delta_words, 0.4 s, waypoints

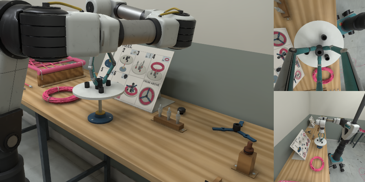R -148 353 1046, -1 100 -1, -99 -1 -12, 25, tips 0 -19 199, 16 10 199, -16 10 199. Camera 522, 1 35 94, 100 -2 0

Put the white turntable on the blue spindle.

R down 46 tipaway 0 close 15t500520493i473485489m526483488
